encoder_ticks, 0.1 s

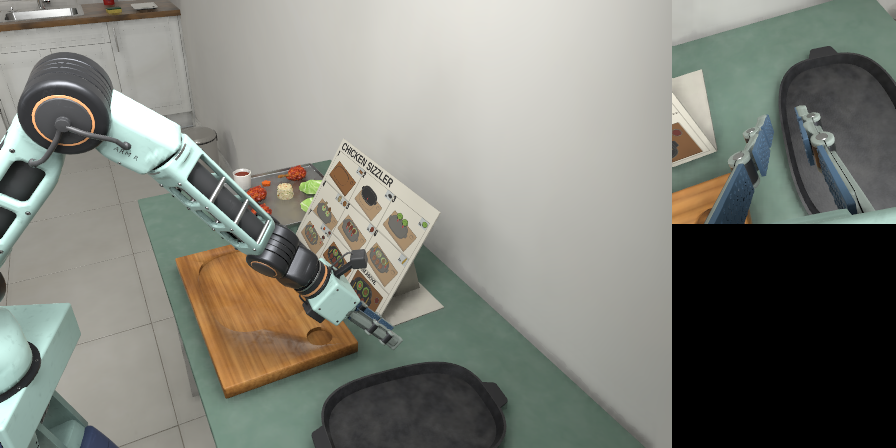R joints 1 35 14 112 -139 13 -53, 665 100 127, 68 7 -73, 24 -96 12, 30. Torso joints 402. Base. Camera 527 -607 807, 6 85 -53, 100 -7 -1
2064,2447,2207,3326,468,2196,1442,30,402,0,0,2048

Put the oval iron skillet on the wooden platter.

1998,2497,2179,3336,482,2291,1438,30,403,0,0,2048
